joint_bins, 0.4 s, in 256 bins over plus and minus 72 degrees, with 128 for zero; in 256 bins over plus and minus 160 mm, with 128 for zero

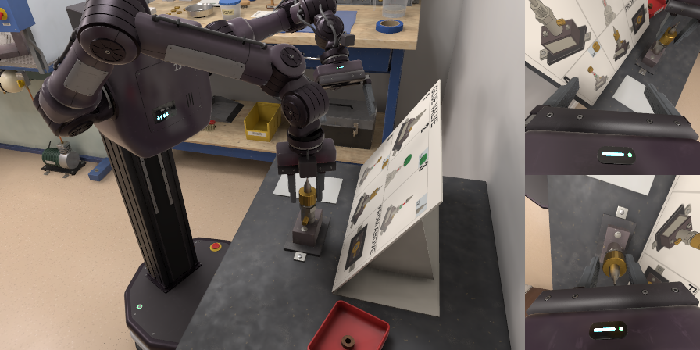R joints 134 -4 -134 81 -49 49 -137, 525 18 114, 0 0 -100, 72 69 0, 43. L joints -43 88 66 131 -63 9 -79, 468 251 181, 57 -42 -70, -60 -80 0, 110. Torso joints 623. Base. Camera 937 -513 670, -57 56 -60, 74 67 -7

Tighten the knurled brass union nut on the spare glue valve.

128 128 128 128 128 128 127 6 128 128 128 128 128 128 128 254 128 128 128 128
